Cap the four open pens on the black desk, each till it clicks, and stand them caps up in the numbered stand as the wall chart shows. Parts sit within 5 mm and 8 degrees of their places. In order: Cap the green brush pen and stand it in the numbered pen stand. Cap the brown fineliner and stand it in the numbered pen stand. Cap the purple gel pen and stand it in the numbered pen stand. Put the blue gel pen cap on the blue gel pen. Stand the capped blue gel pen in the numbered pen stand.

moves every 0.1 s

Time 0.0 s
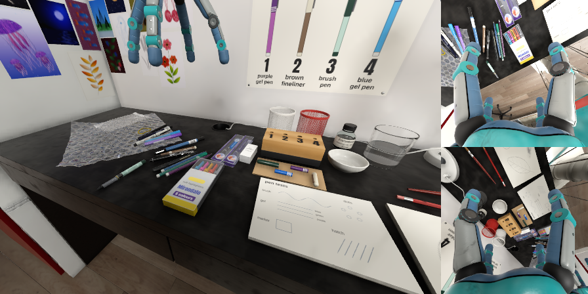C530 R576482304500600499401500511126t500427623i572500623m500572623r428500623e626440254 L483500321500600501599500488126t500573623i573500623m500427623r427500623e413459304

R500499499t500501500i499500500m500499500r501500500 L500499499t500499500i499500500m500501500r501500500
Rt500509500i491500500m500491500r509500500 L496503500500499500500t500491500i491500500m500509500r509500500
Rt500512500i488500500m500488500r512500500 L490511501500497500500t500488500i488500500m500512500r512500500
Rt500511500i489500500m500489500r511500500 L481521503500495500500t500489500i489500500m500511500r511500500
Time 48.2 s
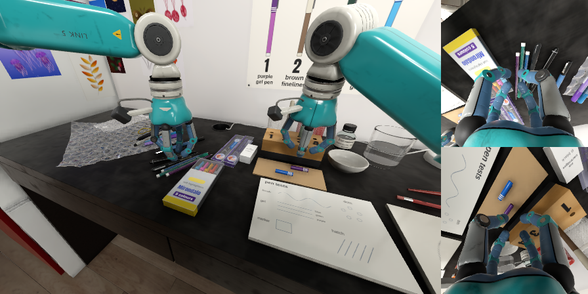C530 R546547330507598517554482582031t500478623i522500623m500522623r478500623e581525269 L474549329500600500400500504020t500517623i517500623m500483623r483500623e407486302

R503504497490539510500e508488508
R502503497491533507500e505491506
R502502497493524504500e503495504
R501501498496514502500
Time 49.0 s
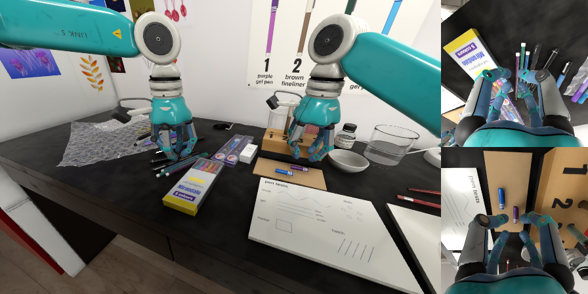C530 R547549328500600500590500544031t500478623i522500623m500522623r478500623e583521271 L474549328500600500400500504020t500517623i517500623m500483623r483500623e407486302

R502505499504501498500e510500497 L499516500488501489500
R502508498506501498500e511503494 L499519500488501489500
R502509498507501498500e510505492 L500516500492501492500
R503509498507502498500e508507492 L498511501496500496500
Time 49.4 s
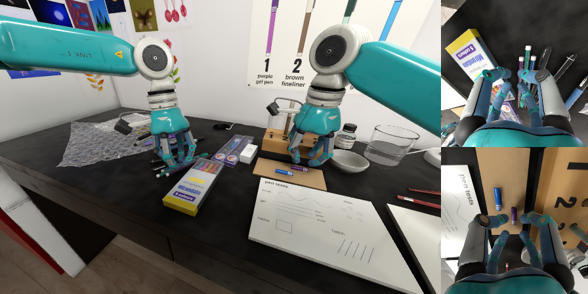C530 R548553328503600508590494542031t500478623i522500623m500522623r478500623e588522269 L474556328514598484401514504020t500517623i517500623m500483623r483500623e405493299

R502509498506502498500 L496507503
R501507498504501498500 L494504506
R500505498 L493501507
R500503500501500500500 L494496505502500502500
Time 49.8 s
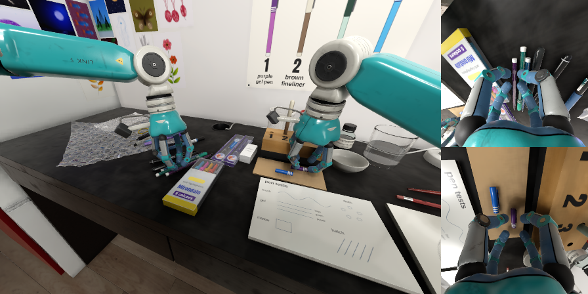C530 R549556328505599514591490540031t500478623i522500623m500522623r478500623e589525267 L472558331515598483401516504019t500516623i517500623m500483623r484500623e405494299

R500503500 L497491502505500505500
R500503499 L503492496510501508500
R500504499 L507498492513501511500
R500504499 L506504493509500508500
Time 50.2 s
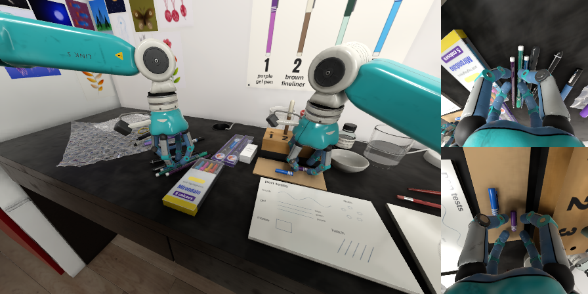C530 R549558328505599514591490540031t500478623i522500623m500522623r478500623e589525266 L472556330504600496400504506020t500517623i517500623m500483623r483500623e406491300

R500504499 L503506496505499504500
R499503499 L500508498
R499503499 L500508498
L500508499
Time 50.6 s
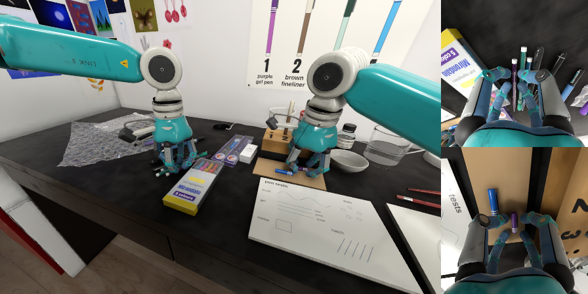C530 R549560328505599514591490540031t500478623i522500623m500522623r478500623e589526266 L473559330500600501400500505020t500516623i517500623m500483623r484500623e407491301

Rt500500501
hold
Rt500499501r499500501 L500507498t500501501
hold
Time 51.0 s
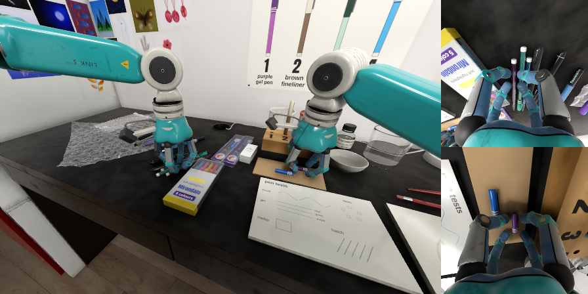C530 R548560328505599514591490540029t500480623i522500623m500522623r479500623e589526266 L473559330500600501400499505019t500515622i517500623m500483623r484500622e408491301

R501503500t500498501 Lt500502502r498500502
Lt500503502
Rt500497501 L500501498
L499494497
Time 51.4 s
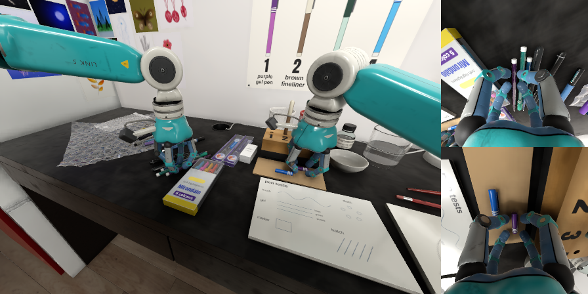C530 R549560328505599514591490540029t500479623i522500623m500522623r479500623e589526266 L473559330500600501400499505018t500515622i517500623m500483623r484500622e408491301

Rt500497502 L493491491t500503502
Rr498500502 L487491484t500501500
L483496478t500499499r500500499
Rt500496502 L482500477r501500499
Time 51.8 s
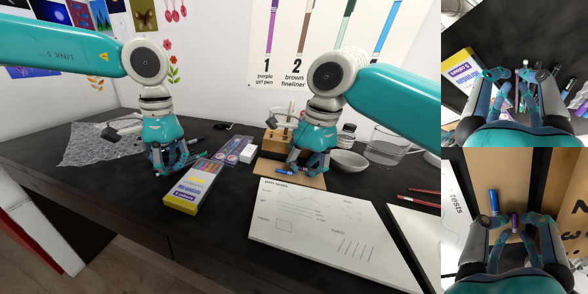C530 R549559328505599514591490540029t500479623i522500623m500522623r479500623e589526266 L468556324500600500400500505021t500518624i517500623m500483623r482500624e401490299

L486505482
Rr497500501 L493508490
Rt500495501 L498508496
L499506499
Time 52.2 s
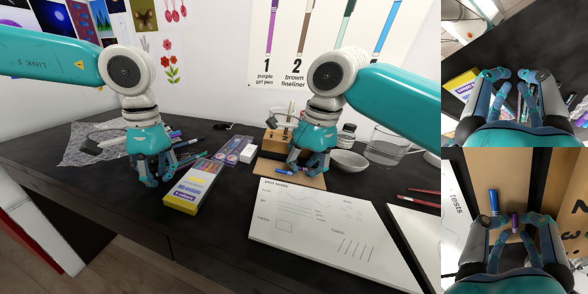C530 R549559328505599514591490540029t500479623i522500623m500522623r479500623e589526266 L464559319500600500400500505020t500517623i517500623m500483623r483500623e396491297

L498503502
L497500504
Rt500495502 L496499505
Rt500494502r496500501 L496499505
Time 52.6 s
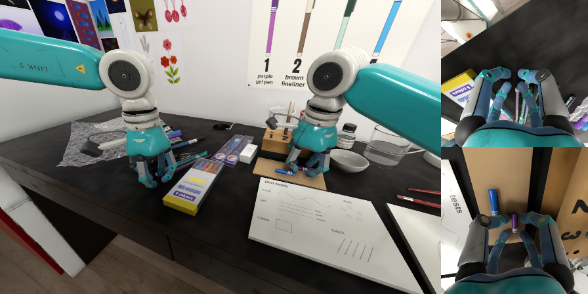C530 R549560328505599514591490540030t500479623i522500623m500522623r479500623e589526266 L463560320500600500400500505020t500517623i517500623m500483623r483500623e396491296

L496499505
L496499505
Rr496500502 L497494503
Rt500494502 L499489501
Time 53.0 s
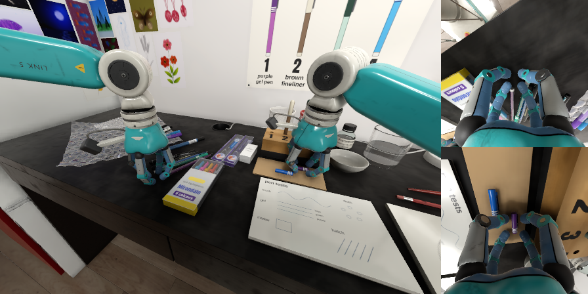C530 R549560328505599514591490540030t500479623i522500623m500522623r478500623e589526266 L461560322500600500400500505020t500517623i517500623m500483623r483500623e395491296

L507485504
L515485509
L521488513
Rt500493502 L523492515
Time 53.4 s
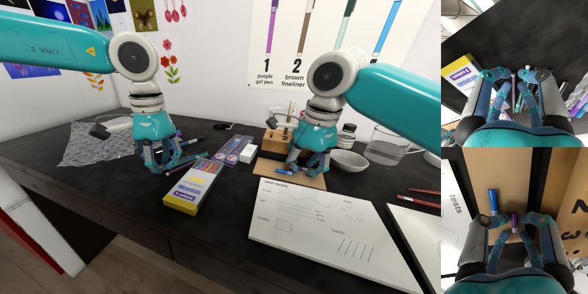C530 R549560328505599514591490540030t500479623i522500623m500522623r479500623e589526266 L466555324500600500400500505020t500517623i517500623m500483623r483500623e400489299

L519495513
L512496509
Rr495500502 L505498504
hold
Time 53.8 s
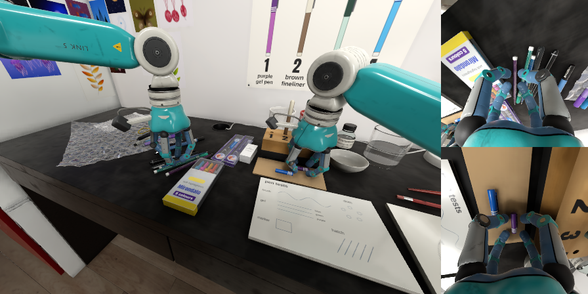C530 R549560328505599514591490540031t500478623i522500623m500522623r478500623e589526266 L472553329500600500400500505020t500517623i517500623m500483623r483500623e406489301

L500499500
hold
hold
L500499500
hold
L500499501
hold
Rt500495503
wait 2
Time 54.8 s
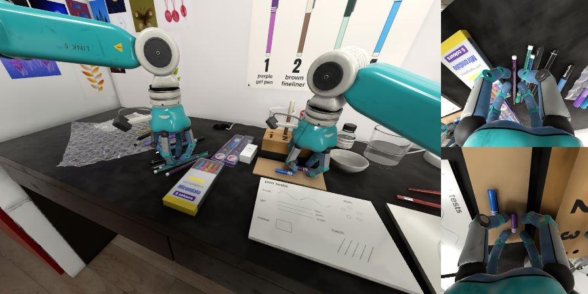C530 R549559328505599514591490540031t500478624i522500623m500522623r478500623e589526266 L472553330500600500400500505020t500517623i517500623m500483623r483500623e406489301

Rt500495502 L501506500
L501512500
L501513500
L501511500
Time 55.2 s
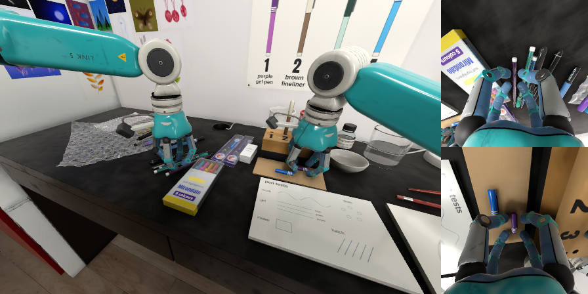C530 R549559328504599514591490540031t500478624i522500623m500522623r478500624e589526266 L473557330500600500400500505020t500517623i517500623m500483623r483500623e407491301

L500510500
Rt500495501 L500509500
L500505500
hold
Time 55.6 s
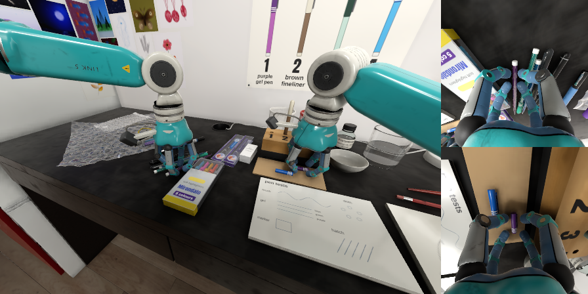C530 R549559328504599514591490540031t500478623i522500623m500522623r478500623e589526266 L473561330500600500400500506020t500517623i517500623m500483623r485500622e408493301

Rr496500501 Lr498500501
hold
hold
Rr497500501 Lr498500501
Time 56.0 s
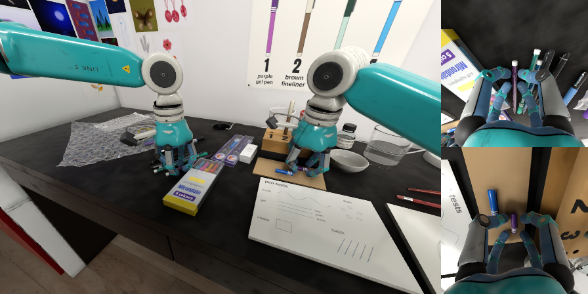C530 R549559328505599514591490540031t500478623i522500623m500522623r478500623e589526266 L473561330500600500400500506020t500517623i517500623m500483623r484500623e408493301

hold
L500502500
L500503500r498500501
Lr497500501
Rt500496502 Lm500500501
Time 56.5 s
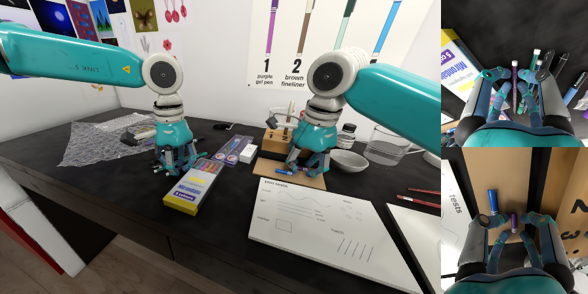C530 R549559329505599514591490540031t500478623i522500623m500522623r478500623e589526266 L473561330500600500400500505020t500517623i517500623m500483623r484500623e408493301

hold
Lt500500501
Rt500496501 Lm500499501
Rt500501501i496500500m500497500r501500501 Lt500497500i497500500m500503500r501500501
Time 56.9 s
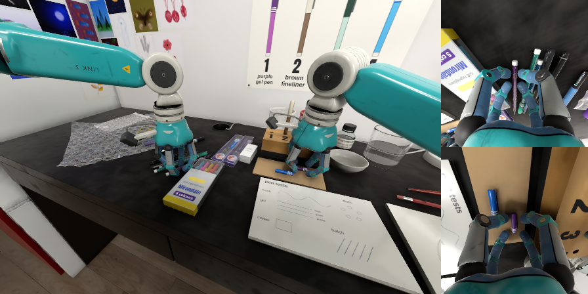C530 R549559329504599514591490540031t500478623i522500623m500522623r478500623e589526266 L473561330500600500400500506019t500517623i517500623m500484623r483500623e408493301

Rt500505500i495500500m500496500r504500500 Lt500495500i495500500m500505500r504500500
Ri495500500m500496500r505500500 Lt500494500r505500500
Rt500506500i494500500m500495501r506500500 Lt500495500i495500500m500505500r505500500
Rt500506500i494500500m500495500r505500500 Lt500500499i499500500m500501500r505500500
